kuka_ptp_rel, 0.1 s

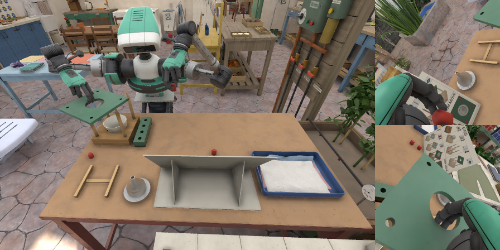R joints 142 73 -96 112 118 -78 -15, 452 -221 284, 5 -6 -100, 53 85 -3, 58, tips 15 9 124, 23 81 125, 6 82 125, -10 42 56, -22 41 51. L joints 102 50 -37 106 83 -103 14, 500 200 362, 13 5 -99, -83 55 -9, 17, tips 16 -29 124, 24 -60 125, 7 -61 125, -10 -43 56, -22 -42 51. Torso joints 164. Base. Camera 1163 283 696, -77 -3 -63, -2 100 -3

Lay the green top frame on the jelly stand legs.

R: PTP_REL {A1 -0.23, A2 1.62, A3 0.84, A4 1.00, A5 1.99, A6 -1.21, A7 -2.99}
R: GRIP(43.1)
L: PTP_REL {A1 0.15, A2 -0.24, A3 -0.03, A4 -0.21, A5 0.09, A6 -0.05, A7 -0.20}
L: GRIP(1.5)
L: SET_thumb({thumb_x 1.0, thumb_y -0.1, thumb_z -0.9})
